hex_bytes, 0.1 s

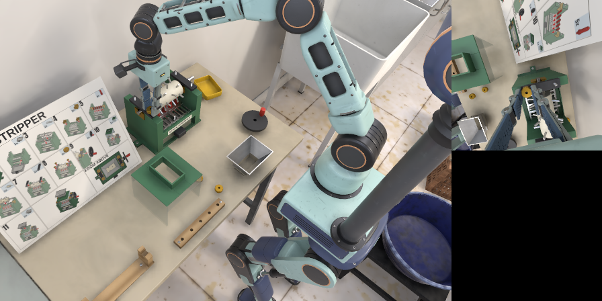R -115 801 740, 0 100 -1, -78 0 63, 23. Base. Camera 1749, 11 80 60, 99 -13 0

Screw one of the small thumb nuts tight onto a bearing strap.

8007FD80E7ED800A77E4E800800800
